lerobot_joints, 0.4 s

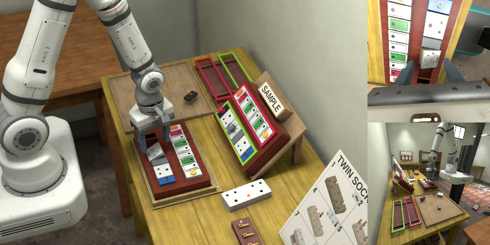R joints -11 23 141 1 17 84, 385 64 95, 0 0 -100, -96 -29 0, 62. Torso joints 537. Base. Camera 177 -1162 1225, 18 74 -65, 96 -28 -6
{"j1.pos": -11.1, "j2.pos": 22.5, "j3.pos": 140.7, "j4.pos": 0.5, "j5.pos": 16.8, "j6.pos": 84.0, "grip.pos": 57, "t1.pos": 536.7, "forward.pos": 0.0, "left.pos": 0.0, "turn_left.pos": 0.0}

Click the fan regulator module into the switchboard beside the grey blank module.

{"j1.pos": -11.3, "j2.pos": 22.3, "j3.pos": 141.2, "j4.pos": 0.1, "j5.pos": 16.6, "j6.pos": 42.1, "grip.pos": 57, "t1.pos": 536.8, "forward.pos": 0.1, "left.pos": 0.0, "turn_left.pos": 0.0}
